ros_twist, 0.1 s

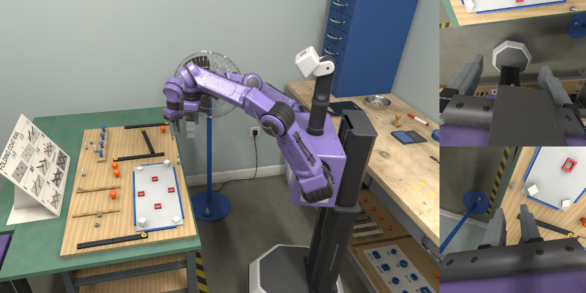R 628 -135 197, 0 0 -100, 64 77 0, 26. L 520 75 342, 0 0 -100, 0 -100 0, 94. Base. Camera 346 1210 1001, 5 -84 -54, -100 -7 2

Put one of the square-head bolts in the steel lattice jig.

right_twist: {linear: {x: -0.003, y: 0.004, z: -0.226}, angular: {x: 0.00, y: 0.00, z: 0.00}}
right_gripper: {position: 0.026}
left_twist: {linear: {x: 0.000, y: 0.000, z: 0.000}, angular: {x: 0.00, y: 0.00, z: 0.00}}
left_gripper: {position: 0.094}
cmd_vel: {linear: {x: 0.000, y: 0.000}, angular: {z: 0.00}}
